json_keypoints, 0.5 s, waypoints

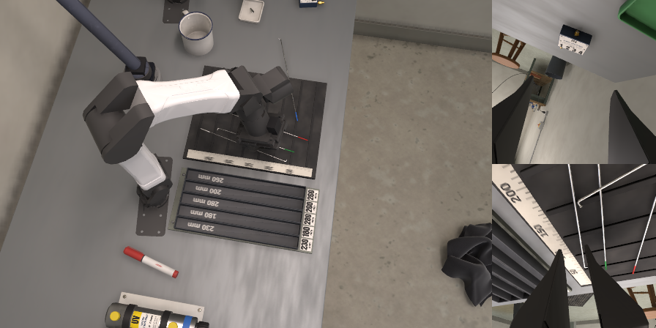R 293 -180 44, 31 -16 -94, 30 95 -6, 22. L 301 296 123, 72 -2 -70, -12 98 -15, 75. Camera 302 -595 1032, -2 35 -94, 100 4 -1
{"right": {"points": [256.2, -160.8, 156.4, 286.8, -199.7, 45.1, 299.1, -160.1, 42.4]}, "left": {"points": [214.9, 298.4, 207.0, 295.2, 342.8, 116.2, 306.6, 249.5, 130.4]}}

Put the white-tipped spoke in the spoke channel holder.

{"right": {"points": [254.2, -155.7, 131.7, 283.8, -189.2, 18.4, 298.3, -149.9, 18.2]}}
